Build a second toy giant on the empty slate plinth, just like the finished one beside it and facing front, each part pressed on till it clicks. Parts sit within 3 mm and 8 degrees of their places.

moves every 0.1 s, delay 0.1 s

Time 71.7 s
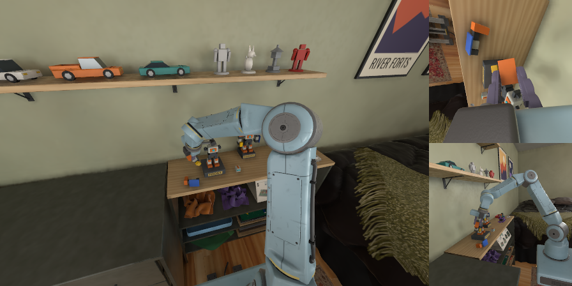C533 R475608384477593527448465578025e546535319

R504491506488504513500
R504492508488504512500
R504492508487505512500
R505493509486505512500
R506494510487504511500
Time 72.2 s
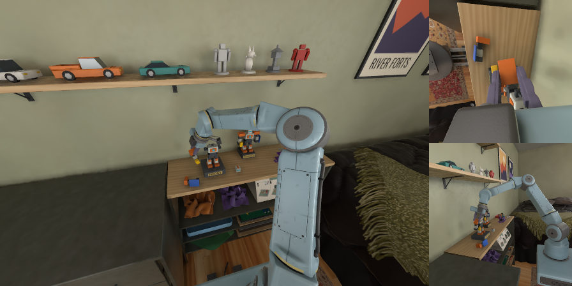C533 R477603388457590507463475589025e557543327

R505494511486504510500
R505495511486504510500
R506497511485504510500
R507498511486503509500
R510499515490502506500
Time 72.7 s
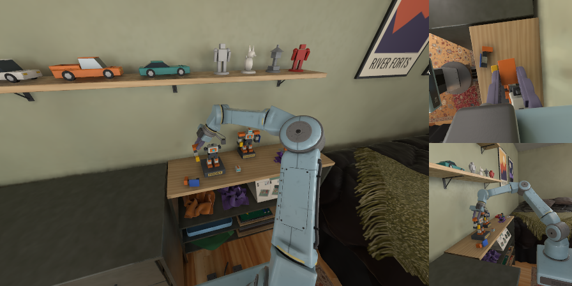C533 R480600393442581490472492596025e563553338

R512501516494501503500
R508501511
hold
hold
hold
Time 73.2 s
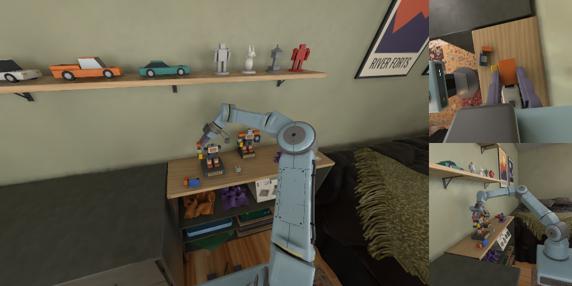C533 R484600399438577484473498596025e564557341

R505503501
R509504501
R509504501
R504504501
hold
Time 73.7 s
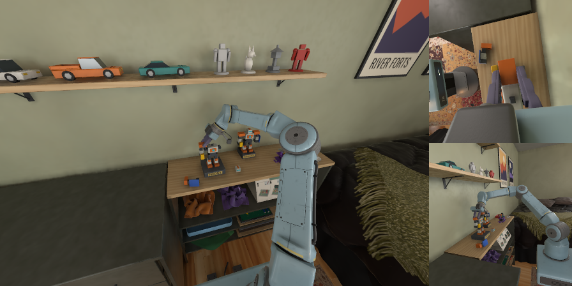C533 R487602399438577484473498596025e566558341

R500501500
hold
hold
R501500501499500501500
R501501501
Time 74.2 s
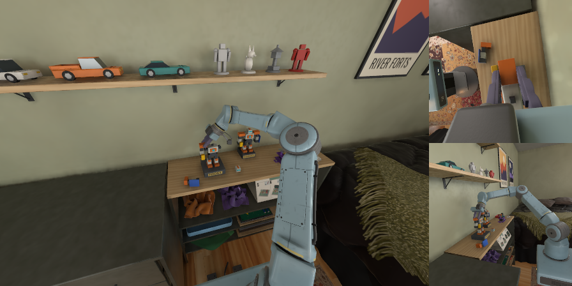C533 R487602399438577484473499596025e566558341

R501505501499499501500
R500508500
R500509500
R501510501
hold
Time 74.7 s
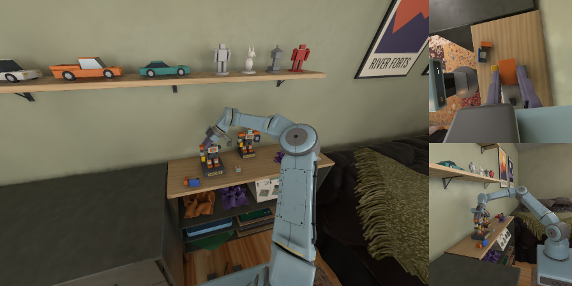C533 R487605399437576483472499596025e567560342

R500505501
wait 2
R501506501
R501508500
R501509500
R501510500
hold
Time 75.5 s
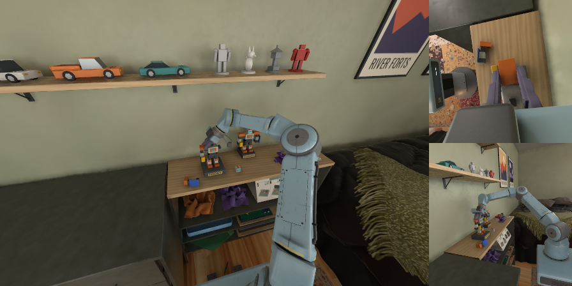C533 R487606399437576484472498596025e568560342

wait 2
R501507500
R500506500499500499500
R500505499
R500505499499500499514
hold
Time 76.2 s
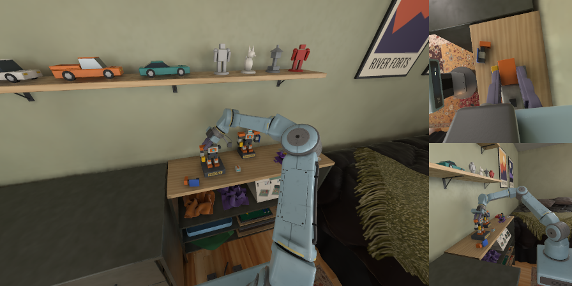C533 R487606399437576484472497596028e568560342

hold
hold
R501499500
R502497499
R503493498
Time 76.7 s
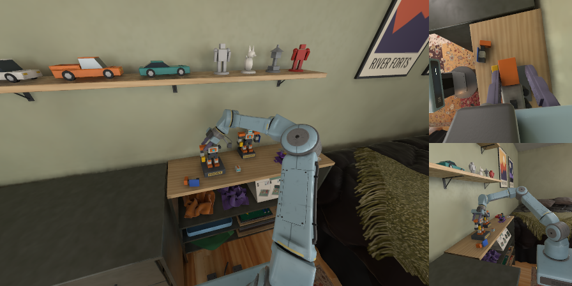C533 R488606399437576483472498596039e568560342

R508487500
R513482501
R511480492
R503482478
R493489465500500499500e508481477
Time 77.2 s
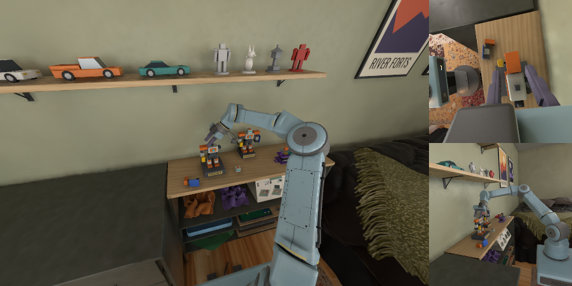C533 R492597394437576484472498596039e571554335

R487497458499500497503
R486505460499500492500
R488510466499500487505
R489513473499500484500
R491514480499500483508
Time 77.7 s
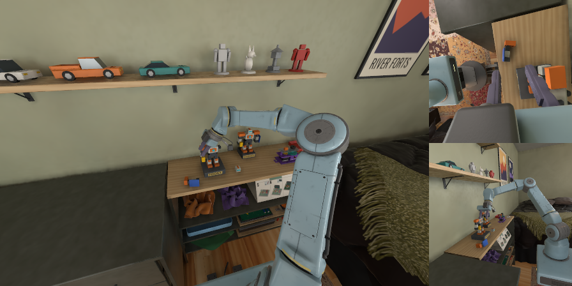C533 R485601373455587482473505596039e565543324

R491515483499500482500
R492515485499500482509
R491516487499500483500
R490517489500501483500
R489518491500501483500
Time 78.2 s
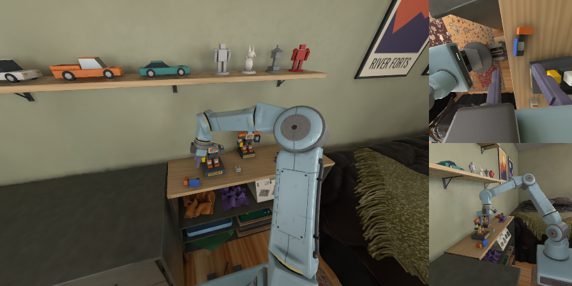C533 R480610366483597481477515596050e548539323

R489518493500500482500
R488518496501500482500
R486517497501500483503
R486517499501501483500
R486517502501501482500
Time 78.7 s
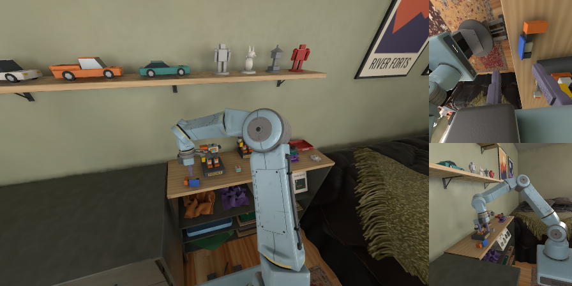C533 R474619364515597482483520596053e530543330

R484515504501500482500
R483514507502500483500
R482513510502500483500
R481511512502500483500
R480509514502500483500
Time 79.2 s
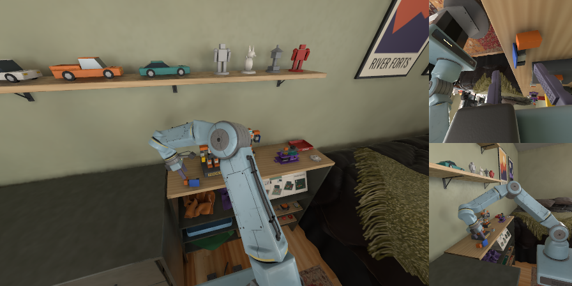C533 R463627369549586485492522597053e507555336

R480506515503499483500
R482504513502499486500
R486503510502500490500
R493502506501500494500
hold
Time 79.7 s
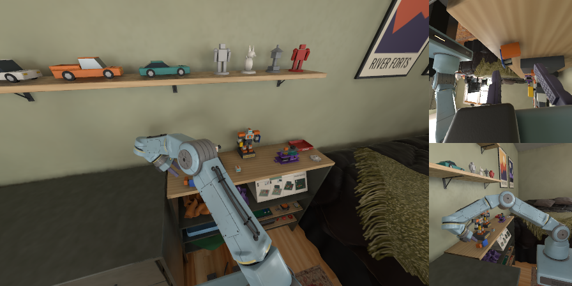C533 R456629375565575488496520598053e487568336

R501499500
hold
R501501500
R507508499
R514515498
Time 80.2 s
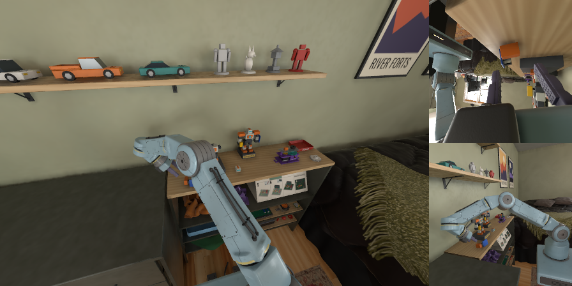C533 R458632375565575488495520598053e488568336

R517518498
R516518497
R515518497e515501510
R513515498500501500495
R508510501
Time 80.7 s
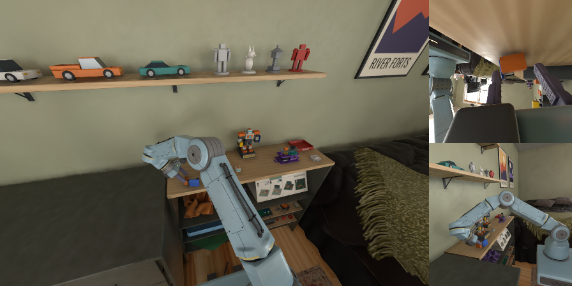C533 R466640373565575487496520598047e496567340

R502504503
hold
R500500501
hold
R500500500500500500481
hold
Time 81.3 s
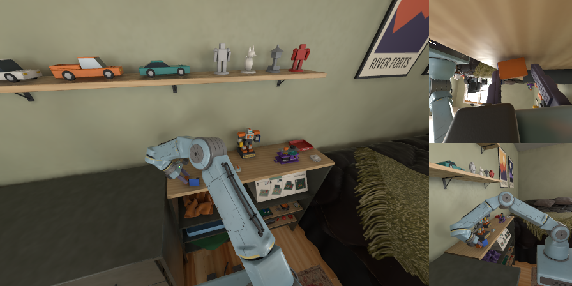C533 R466641374565575487496520598047e496568341

hold
hold
hold
hold
R500498500
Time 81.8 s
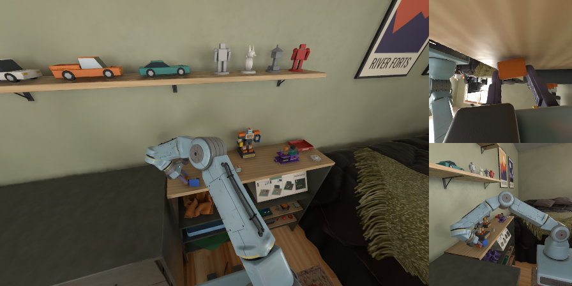C533 R466641374565575487496520598038e496568341

R500494500
R500488500
R500482500
R500484500
R500492500
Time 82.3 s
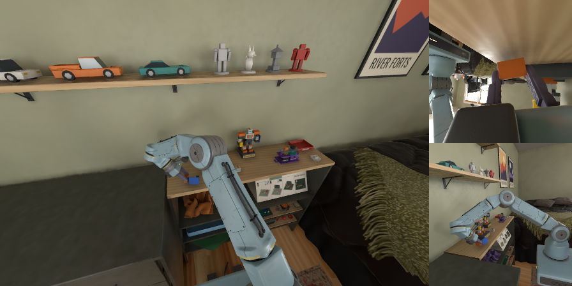C533 R466635374565575487496520598038e496564339

hold
hold
R500497500502500504500
R500495499504501508500
R500493499505502512500
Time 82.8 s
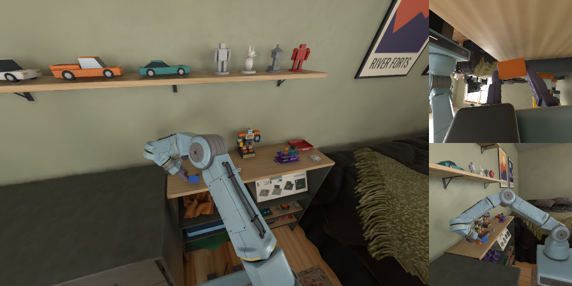C533 R466633374562578489496518598038e499562338

R499492499506503515500
R500491499507504516500
R499491498507504516500
R498492498506503516500e531484497
R499493498506503517500e532486496
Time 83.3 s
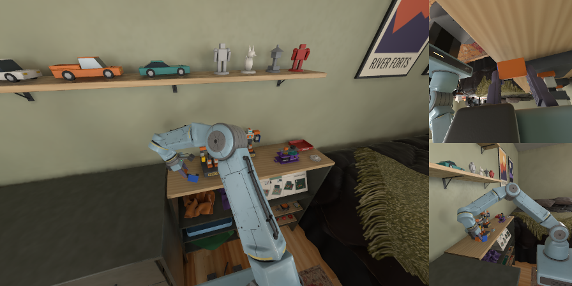C533 R466629373537593496498505600038e515552336

R500494499506504517500
R499494498505504517500
R498494498505504516500
R499495498505504517500
R499495498505504517500
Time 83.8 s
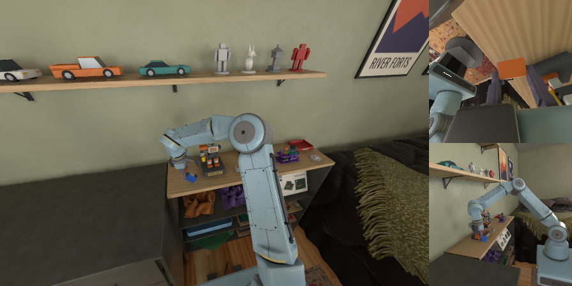C533 R465625372503600506507494600038e530545332

R500496499504504517500
R499497498503503517500
R499498498503503517500
R499499498504504517500e526497496
R499499498503504517500
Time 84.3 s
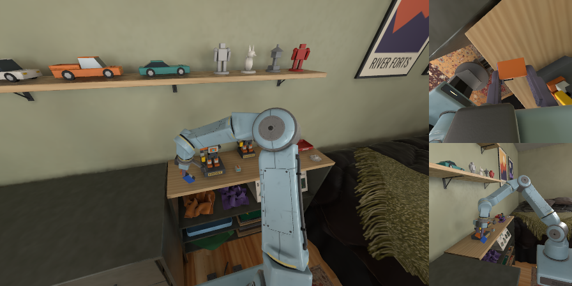C533 R464623371475596513515491598038e544541328

R499500498502503518500
R499501498502503518500
R499501498502503518500
R499502499502503518500
R499503499502503517500
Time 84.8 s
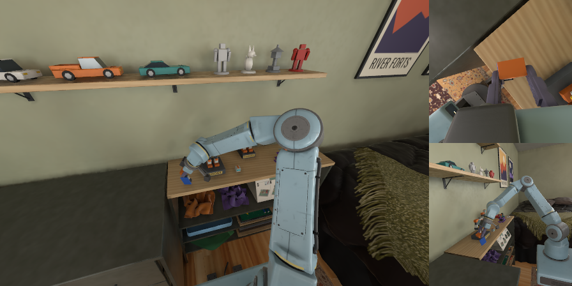C533 R464624370446582519525494597038e556543328

R500503499502503516500
R500503498501502514500
R500503499501501511500
R500501500500501506500
R500500500500500502500
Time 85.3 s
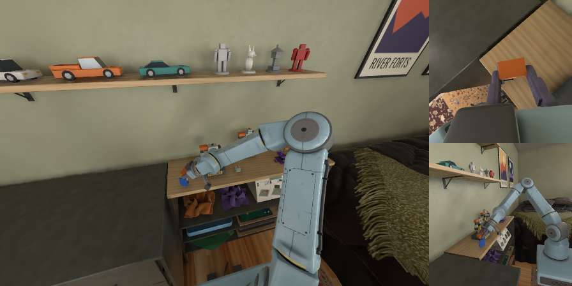C533 R464625369427565524530499595038e562545329

R499500500
hold
R500501500
R500506500
R500511500
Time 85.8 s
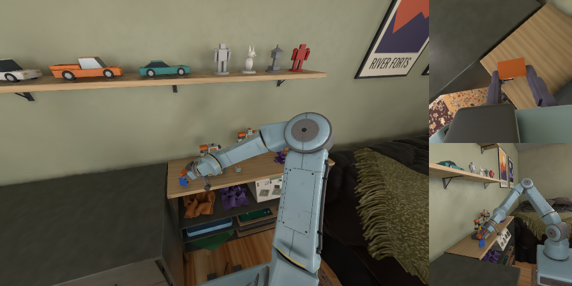C533 R464626369427564524530499595038e561546330

R500513500
R500511500
R500508500
R500505500500499500514
hold
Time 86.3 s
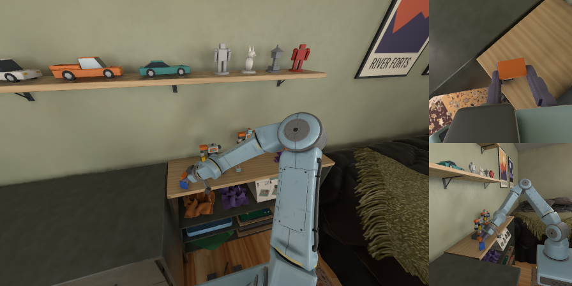C533 R463631369427564523529499596040e559547332

hold
hold
hold
R501499498
R503497496
